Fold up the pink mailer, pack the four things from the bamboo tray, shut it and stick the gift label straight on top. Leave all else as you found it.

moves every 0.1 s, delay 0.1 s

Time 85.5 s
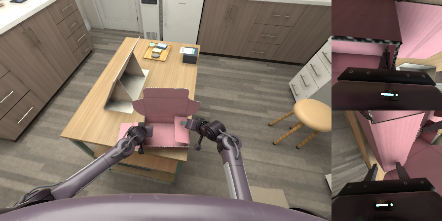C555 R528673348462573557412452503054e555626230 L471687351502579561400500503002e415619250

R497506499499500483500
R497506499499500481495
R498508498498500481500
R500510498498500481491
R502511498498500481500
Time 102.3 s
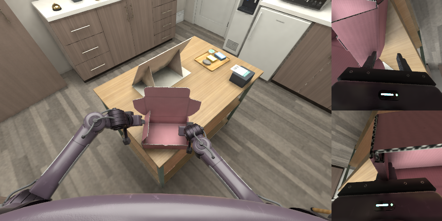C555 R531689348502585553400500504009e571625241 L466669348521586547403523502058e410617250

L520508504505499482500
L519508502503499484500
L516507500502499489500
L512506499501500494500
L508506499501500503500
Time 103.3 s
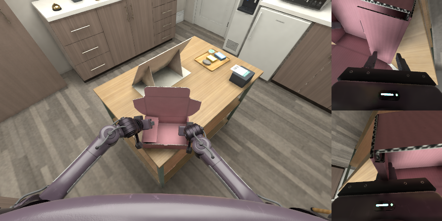C555 R531689349502585552400500504009e571625242 L477675350523581554403526502054e414619247

L499508500500500518500
L498509500500500516491
L497510499500500510500
L497512499500500503493
L497514499
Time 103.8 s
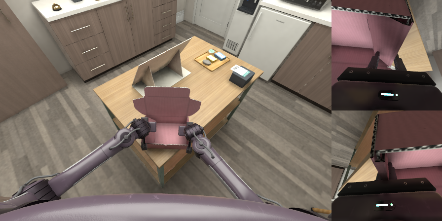C555 R531689349502585552400500504009e571625242 L475679350501583555400500502035e413617256

L497514499499500500490
L495512500
L497511499500500500490
L495507500500500500489
L493507500499500500490
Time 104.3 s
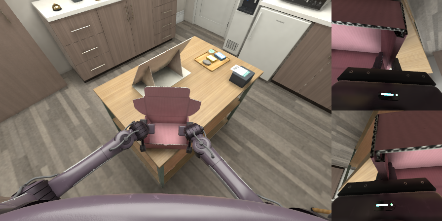C555 R531689349502585552400500504009e571625242 L474683350503583555400501503022e413617256

L492506500499499498490
L492505500499499496490
L493504500499499496491
L494503500499499497492
L495502500499500499493
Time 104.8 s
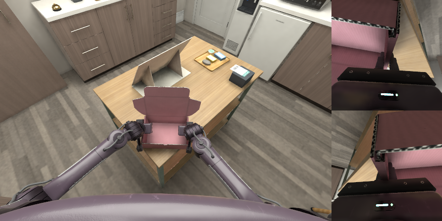C555 R531689349502585552400500504009e570625242 L472683350510583555401511503013e412618252

L496501500499500500494
L496501500499499504494
L497502500499499507500
L497503500500499508500
L497505500500499507500
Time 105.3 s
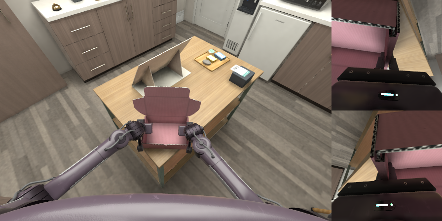C555 R531689349502585552400500504009e570625242 L472683350506584555400505503011e412617253

L498505500499499504495
L498505500499499501495
L498505500499499501495
hold
hold
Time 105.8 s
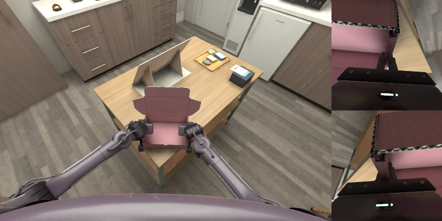C555 R531689349502585552400500504009e570625242 L472683350502583555400500503009e412617255

hold
L498510500499499500507
L499514500
L498518500e502499504
L498523500
L498527500499500500507
L499522499
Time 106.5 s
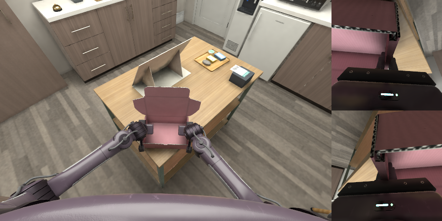C555 R531689349502585552400500504009e570625243 L472686351502583555400500503010e413617257

L499519499
L498520499500499500500
hold
hold
hold
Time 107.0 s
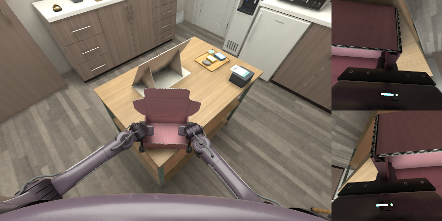C555 R531689350502585552400500504009e570625243 L472689351501584554400500503010e414617258

hold
hold
R500505499 L499510499501499500490
R500503499 L500504499
R501502499 L500502499
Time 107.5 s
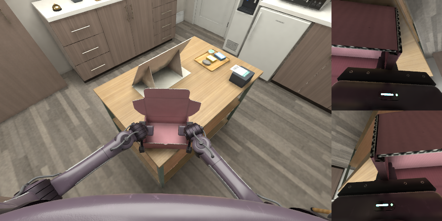C555 R531689349502585552400500504009e570625242 L472689350501585553400500503009e414617256

R501501499 L500501500
R501497499 L500497500
R501491499 L501491499
R504487495501499500500 L504486494
R507487491 L506486489501498500500
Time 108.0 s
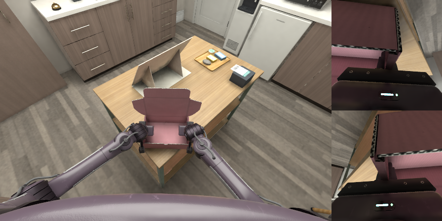C555 R531686347502585553400500503009e572624239 L472686349501584554400500503009e413617254

R505492493500499500500 L505491491
L502497497500499500500
hold
hold
hold
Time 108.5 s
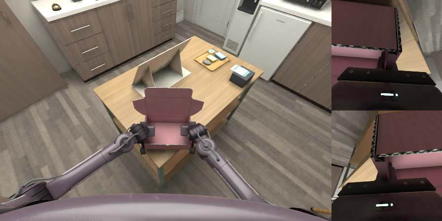C555 R533684346501585553400500502009e573624237 L474684346501584554400500501009e412617253

hold
R500499497 L500499498
L500499498
R500500498
hold
hold
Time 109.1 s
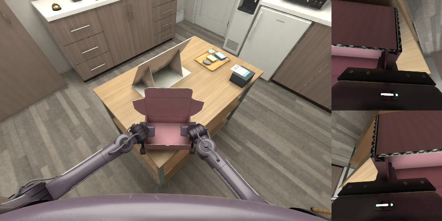C555 R533684345501585553400500502009e574624237 L474684346501584554400500502009e412617253

hold
B503496502
B508488505
L501500500 B513480508
B518472511
B523465514
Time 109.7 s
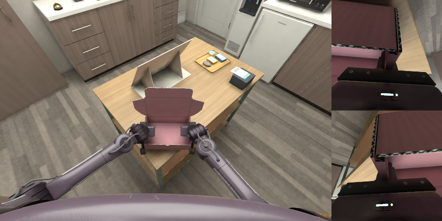C555 R534684346501585553400500502009e574624237 L475684347501584554400500502009e412617253

B528458517
B531453520
B534450522
B536447522
B537445522
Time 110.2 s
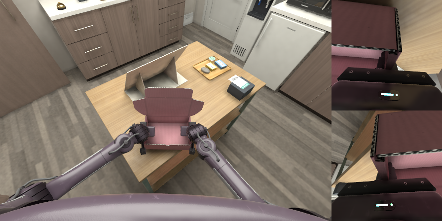C555 R533684346501585553400500502009e571624235 L474684346501584554400500502009e409617252

B537445523
B537446523
B535448522
B532451521
B529456519
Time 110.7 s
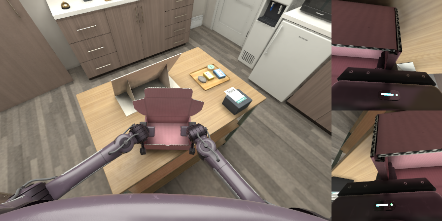C555 R532684345501585553400500502009e570624234 L474684346501584554400500502009e408617252

B526461516
B522468513
B517475510
B511483507
B506491504
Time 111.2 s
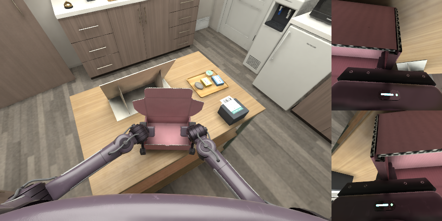C555 R532684345501585553400500502009e572624235 L473684345501584554400500502009e409617252

B502496503
B500494506
B500488511
B500480518
B501473524
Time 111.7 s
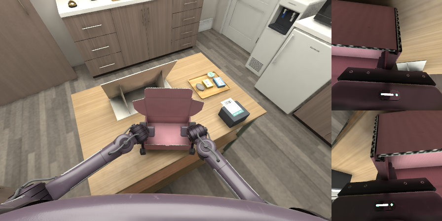C555 R533684345501585553400500502009e575624237 L475684346501584554400500502009e412617254

B502467529
B502462534
B502457539
B503453544
B504448548
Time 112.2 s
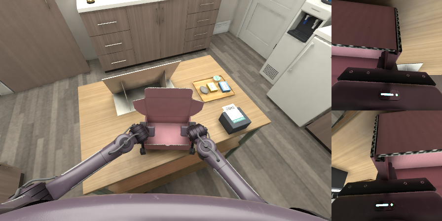C555 R533684346501585553400500502009e572624236 L474684346501584554400500502009e410617255

B504444552
B505441555
B505438557
B505436559
B505435561
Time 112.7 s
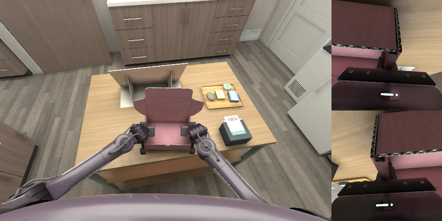C555 R533684346501585553400500502009e571624236 L474684346501584554400500502009e409617255

B505434561
B505434561
B506434560
B505436559
B505438558
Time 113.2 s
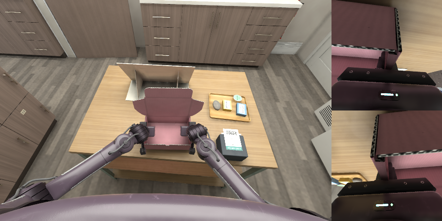C555 R533684346501585553400500502009e570624236 L474684346501584554400500502009e409617256

B505440556
B504443552
B503448548
B503452544
B503456540
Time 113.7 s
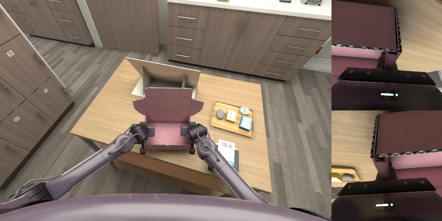C555 R532684346501585553400500502009e571624236 L473684346501584554400500502009e409617255

B502462536
B502468530
B501473524
B501479519
B500486513
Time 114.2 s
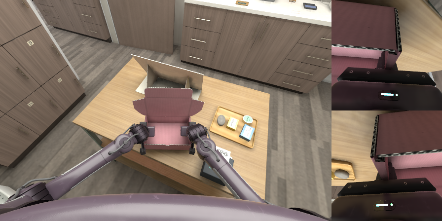C555 R532684345501585553400500502009e572624236 L474684346501584554400500502009e410617254

B500493507
hold
hold
hold
hold
